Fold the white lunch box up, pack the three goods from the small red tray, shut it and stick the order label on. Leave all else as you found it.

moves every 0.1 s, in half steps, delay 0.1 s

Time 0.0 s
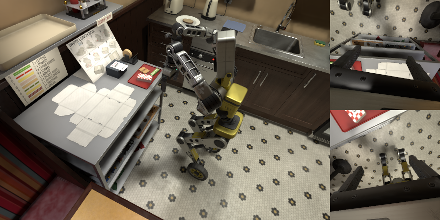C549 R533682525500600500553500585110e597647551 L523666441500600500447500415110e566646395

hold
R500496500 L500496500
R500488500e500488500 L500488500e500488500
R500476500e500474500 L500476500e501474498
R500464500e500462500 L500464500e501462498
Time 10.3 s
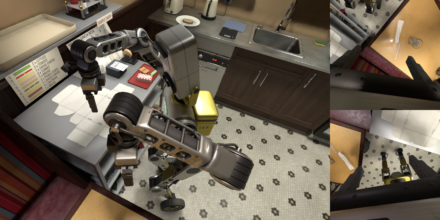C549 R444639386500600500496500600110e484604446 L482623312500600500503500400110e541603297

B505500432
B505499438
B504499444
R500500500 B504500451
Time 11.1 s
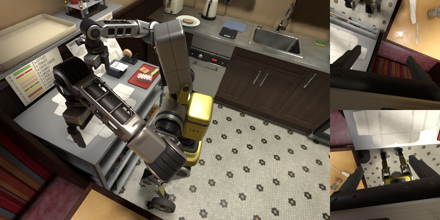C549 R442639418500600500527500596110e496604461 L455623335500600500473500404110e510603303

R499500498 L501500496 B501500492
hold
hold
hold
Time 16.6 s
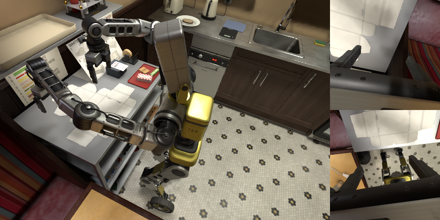C549 R442639421500600500530500595110e497604463 L383673403492600503464500407110e442636357

R485500510498500508500
R479500515499500510500
R474500519498498514500
R468500524497498518500e511494520
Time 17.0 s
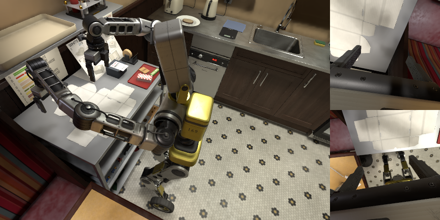C549 R437639424492600499529503596110e498604466 L383673403492600503464500407110e442636357

R462498531496498520500e514492523
R458496536498496522500e513494527
R454494543499496527500e513496533
R451494548498496529500e517498536
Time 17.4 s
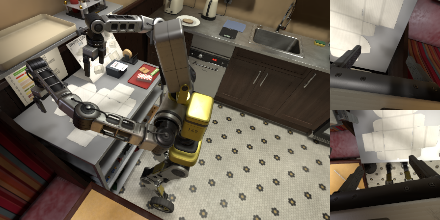C549 R428639432476597496526510596110e501603471 L383673403492600503464500407110e442636357

R447490554499494531500e518498538
R446488557501492534500e521498542
R446486564504490537500e525500545
R447482568505488539500e526504549
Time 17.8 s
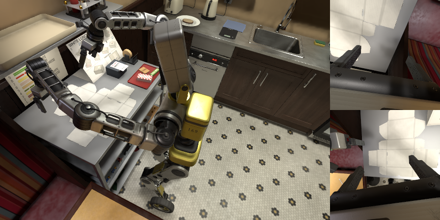C549 R417636444453588495517515597110e505602480 L383673403492600503464500407110e442636357

R449480571507488541500e527506551
R449478575511486543500e529508552
R451474576516482546500e528512554
R455470577521478550500e530518556
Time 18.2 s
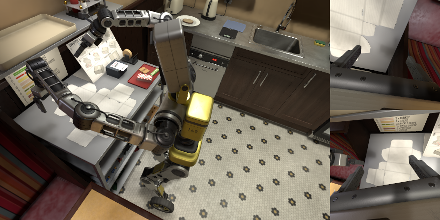C549 R407632458431572495504511599110e509604488 L383673403492600503464500407110e442636357

R460468574527474551500
R464464567536472554500
R470462554543472554500e519534551
R476462539547472553500e513538548
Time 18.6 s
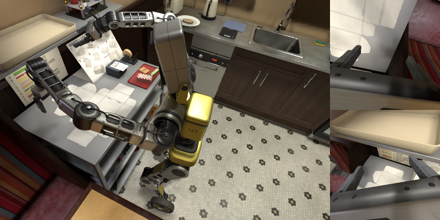C549 R398624474408538491482480596110e516611503 L383673403492600503464500407110e442636357

R483462529550472550500e511538543
R492464521553474546500e508538538
R500470515554476545500e507538535
R506476508556478545500
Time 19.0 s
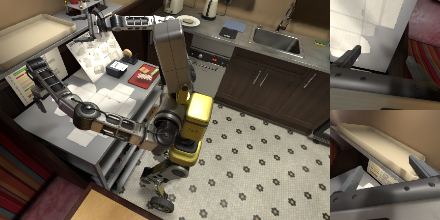C549 R396617479402510481479438576110e518619512 L383673403492600503464500407110e442636357

R512480501560478544500
R518488495565478543500
R524496490570478545500
R527504485576478547500
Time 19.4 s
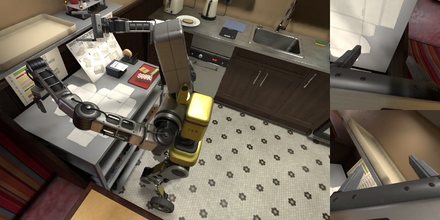C549 R400614478407491465496406535110e520627518 L383673403492600503464500407110e442636357

R529514479584478547500e503532518
R529526471592476549500e501528513
R526540466602474552500e494520507
R524552465609472554500e491512502
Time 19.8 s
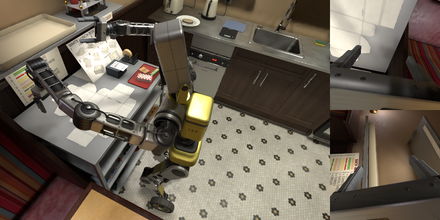C549 R406618473418490444526406479110e521632521 L383673403492600503464500407110e442636357

R523562469613470555500e486508498
R519572476609466554500e481506494
R515576485604462551500
R514578494599460545500 L500500500
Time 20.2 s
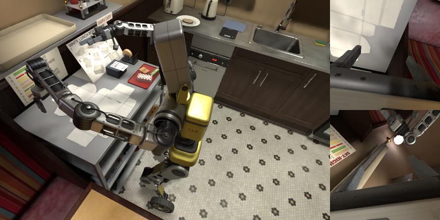C549 R410632467433514427566466433110e518634520 L383673403492600503464500407110e442636357

R513578504592458541500
R515576515587456537500
R514572525582454534500
R514568531577452528500
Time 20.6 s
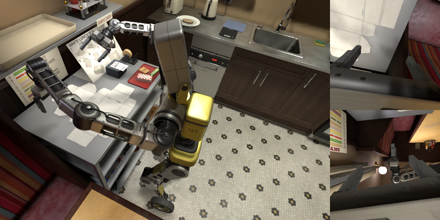C549 R414650470450550430586535464110e512634517 L383673403492600503464500407110e442636357

R516564540573452521500
R516560546568452515500
R517552551563452512500
R519546551556454508500
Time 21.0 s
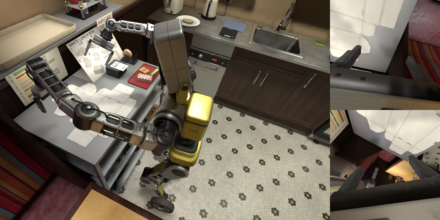C549 R417663480464577447583552519110e508633514 L383673403492600503464500407110e442636357

R520538554551456502500
R520532554548458499500
R521526552543460496500e484500489
R519520549537462494500e486502490
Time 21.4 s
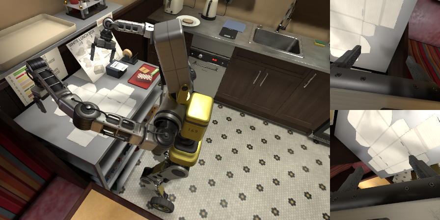C549 R421670490476591466572540557110e505632512 L383673403492600503464500407110e442636357

R520516547533466493500e486502492
R519510543529470492500e488502492
R518508538526472489500
R517504534522476490500
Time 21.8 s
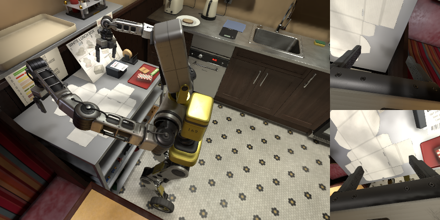C549 R426673501490598486555517582110e502632510 L383673403492600503464500407110e442636357

R515502529519480491500
R513500527515484492500
R511500520513486491500
R508500515510490495500
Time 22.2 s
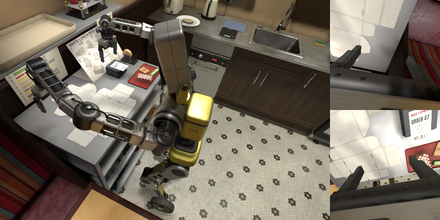C549 R429673506498600497544504590110e501631508 L383673403492600503464500407110e442636357

R505500510507492496500
R504500507e496506501
hold
hold
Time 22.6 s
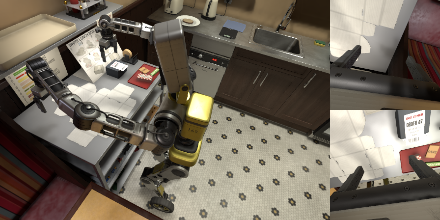C549 R429673508500600500541500591110e500632508 L383673403492600503464500407110e442636357

hold
R500558500500500500460 L500558500502500501460e491518474
R500616500500500500460 L499616502502500501460e482542460
R499644502501500498460 L498644499501500498460e481560465
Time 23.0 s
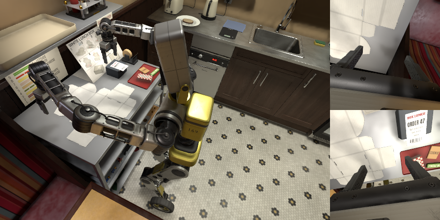C549 R430685508500600500541500591070e501636511 L383685403491600503464500407071e440640353

R498638499500500500460 L500640500501500498460e486562477
R501638498500500500460 L502638501500500500460e489562487
R502628501500500500470 L502628501502500501468e492556491
R502580501 L502580501e495536496
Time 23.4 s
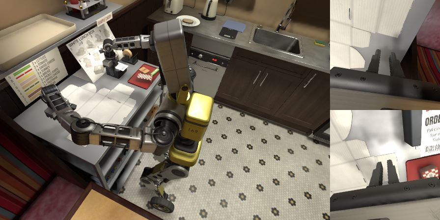C549 R429715508501600500540499591000e500648514 L383714403492600504464501407000e438653350

R500526500 L500528500
R501498498499500502500
hold
hold
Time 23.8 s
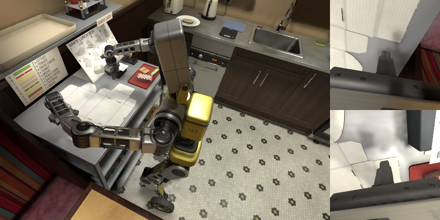C549 R430718508500600500541500591000e500650515 L383718403492600504464501407000e437655350

hold
hold
R498532501 L496532501
R495562503 L493562504
R495568503500502500500 L492568506498502499500
